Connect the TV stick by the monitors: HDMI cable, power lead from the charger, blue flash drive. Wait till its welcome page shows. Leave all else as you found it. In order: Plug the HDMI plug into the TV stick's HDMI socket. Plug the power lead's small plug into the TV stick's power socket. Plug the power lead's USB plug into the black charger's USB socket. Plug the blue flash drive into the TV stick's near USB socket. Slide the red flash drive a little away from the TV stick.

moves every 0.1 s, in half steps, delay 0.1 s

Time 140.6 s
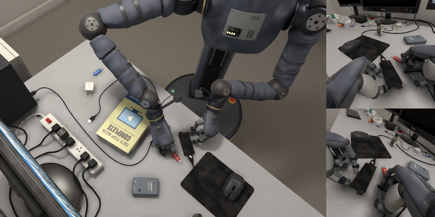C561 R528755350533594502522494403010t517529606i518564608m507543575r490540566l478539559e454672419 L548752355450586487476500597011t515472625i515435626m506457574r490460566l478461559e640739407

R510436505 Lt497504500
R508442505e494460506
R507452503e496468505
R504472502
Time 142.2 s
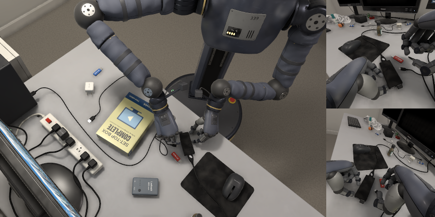C561 R530738351533594501521494402009t517530606i518564608m507543575r490540566l478539559e452663422 L549750356450586488477500597013t513474625i515435626m506457574r490460566l478461559e639739406

R494512501500518500500 L475484487512528504500t503497500e502484461
R492512503500520500500 L473496484515532505500
R492514503500520500500 L473498484518534505500
R493514504500518500500 L473498486517534504500
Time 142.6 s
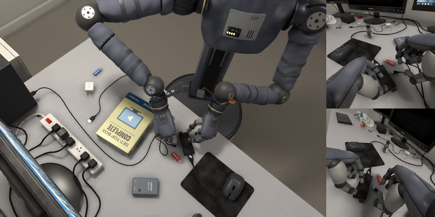C561 R528741351533594497506494400009t517529606i518564608m507543575r490540566l478539559e452668424 L543745353447585508498489599012t515473625i515435626m506457574r490460566l478461559e638735397

R493512504500518500500 L471498488515532505500
R494512501500516500500 L470498486515532505500
R494510501500514500500 L473498486515530505500
R497508502500512500500 L476500489513526506500
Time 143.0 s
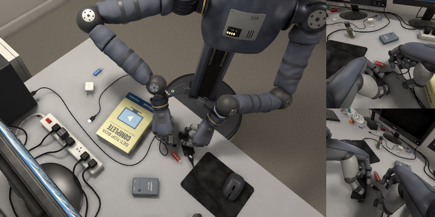C561 R527744352532594493493494400009t517529606i518564608m507543575r490540566l478539559e452671425 L537745351450581531523478595012t515472625i515435626m506457574r490460566l478461559e635730389

R497508502500512500500 L482504490511520503500
R497506502500510500500 L490516495506514501500
R497506502500506500500 L494526499503506501500
L499524503
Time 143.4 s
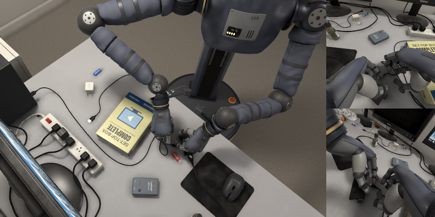C561 R526745352532594490485495401009t517529606i518564608m507543575r490540566l478539559e452672425 L533747350453577543536472589012t515472625i515435626m506457574r490460566l478461559e634729386

R500500500500502500500 L500514504
L501510502
L500506500
L500504500
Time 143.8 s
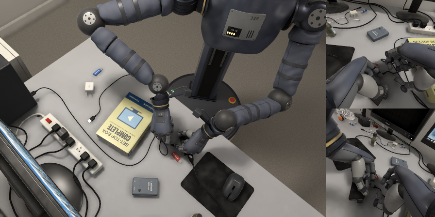C561 R526745352532594490484494401009t517529606i518564608m507543575r490540566l478539559e452673425 L533750350453577543536472589011t515472625i515436626m506457574r490460566l478461559e634729387

Li499498500
hold
Li499497500
Li499497500
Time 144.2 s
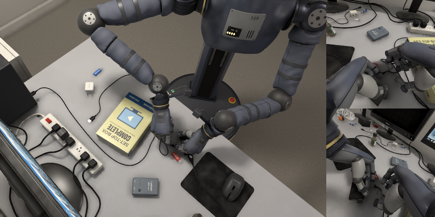C561 R526745352532594490484494401009t517529606i518564608m507543575r490540566l478539559e452673425 L533750350453577543536472589011t515472625i515436625m506457574r490460566l478461559e634729387

hold
Li500499500
Li500501500
Li500501500
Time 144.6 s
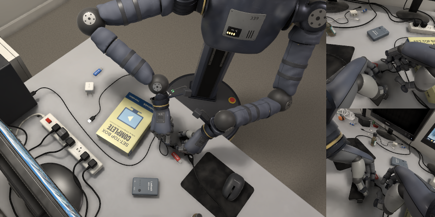C561 R526745352532594490484494401009t517529606i518564608m507543575r490540566l478539559e452673425 L533750350453577543536472589012t515472625i515434625m506456574r490460566l478461559e634729388

R502504496t500497500i500503500
R507518484
R511534472500498500500i500502500
R514540473
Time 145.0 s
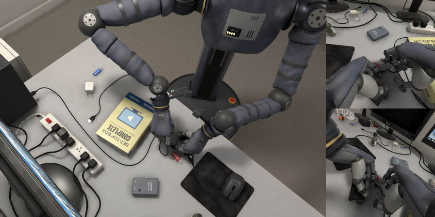C561 R527748350532594490484495401013t517527606i518567608m507543575r490540566l478539559e454675421 L533750350453577543536472589012t515472625i515435625m506457574r490460566l478461559e634729388

R514538482500498500500e515538483
R515530493e511550503
R512522500e509548511
R506512501e505528508 L501498497
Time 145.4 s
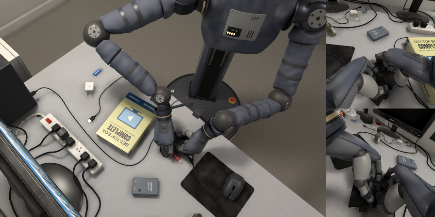C561 R530755346532594491486495401014t518527606i517567608m507543575r490540566l478539559e456682419 L533750350453577543536472589012t515472625i515435625m506457574r490460566l478461559e634729387

R503504501l501500500 L501496494
L500498493
L500498493
L500498493
